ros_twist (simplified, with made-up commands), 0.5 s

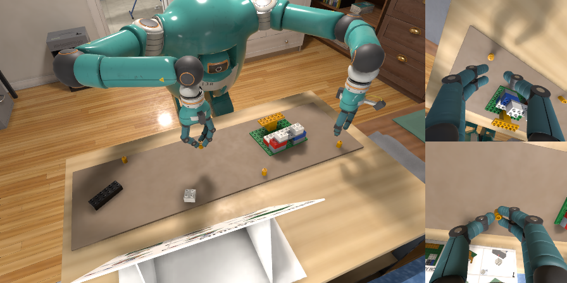R 471 -213 894, 1 2 -100, -14 99 2, 4, tips 0 -11 145, 12 11 146, -12 11 147. L 598 216 875, 0 0 -100, 45 -89 0, 25, tips 0 22 146, 12 -21 147, -12 -21 146. Base. Camera 1004 -380 1436, -67 26 -70, 41 91 -5

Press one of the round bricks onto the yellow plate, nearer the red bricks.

right_twist: {linear: {x: -0.060, y: 0.276, z: 0.006}, angular: {x: 0.02, y: 0.01, z: 0.11}}
right_gripper: {position: 0.000}
right_thumb: {thumb_x: 0.000, thumb_y: 0.000, thumb_z: 0.000}
right_index: {index_x: 0.000, index_y: 0.000, index_z: 0.000}
right_middle: {middle_x: 0.000, middle_y: 0.000, middle_z: 0.000}
left_twist: {linear: {x: 0.000, y: 0.000, z: 0.000}, angular: {x: 0.00, y: 0.00, z: 0.00}}
left_gripper: {position: 0.026}
left_thumb: {thumb_x: 0.000, thumb_y: 0.000, thumb_z: 0.000}
left_index: {index_x: 0.000, index_y: 0.000, index_z: 0.000}
left_middle: {middle_x: 0.000, middle_y: 0.000, middle_z: 0.000}
cmd_vel: {linear: {x: 0.000, y: 0.000}, angular: {z: 0.000}}
